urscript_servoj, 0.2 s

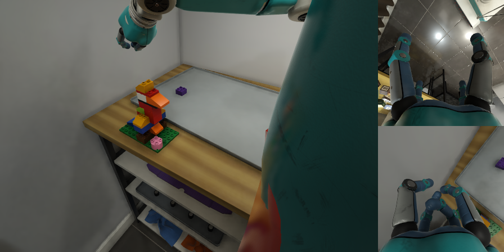R joints 22 62 -30 113 18 -71 -112, 530 -431 227, 73 -27 -63, -59 23 -78, 0, tips 0 -28 123, 7 0 123, 0 -17 79, -8 0 124. L joints -55 49 40 137 -113 93 -88, 99 518 185, 0 0 -100, 0 -100 0, 126, tips 0 73 123, 73 0 123, 0 -73 123, -73 0 123. Torso joints 592. Base. Head -58 40. Camera 121 -72 376, 41 -65 -64, -85 -53 0
servoj([0.3886, 1.0743, -0.5277, 1.9689, 0.3153, -1.2336, -1.9483]) # right
rq_move(255) # right
set_thumb([0.000, -0.028, 0.123]) # right
set_index([0.007, 0.000, 0.123]) # right
set_middle([0.000, -0.017, 0.079]) # right
set_ring([-0.008, 0.000, 0.124]) # right
servoj([-0.9545, 0.8618, 0.6953, 2.3953, -1.9783, 1.6264, -1.5286]) # left
rq_move(0) # left
set_thumb([0.000, 0.073, 0.123]) # left
set_index([0.073, 0.000, 0.123]) # left
set_middle([0.000, -0.073, 0.123]) # left
set_ring([-0.073, 0.000, 0.123]) # left
set_torso([0.592])
set_base([0.000, 0.000, 0.0000])
set_head([-1.0107, 0.6972])

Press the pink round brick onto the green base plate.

servoj([0.3787, 1.1621, -0.4972, 1.7972, 0.4265, -1.0298, -2.0315]) # right
set_thumb([0.000, -0.029, 0.123]) # right
set_ring([-0.008, 0.000, 0.123]) # right
servoj([-0.9539, 0.8617, 0.6944, 2.3943, -1.9789, 1.6259, -1.5292]) # left
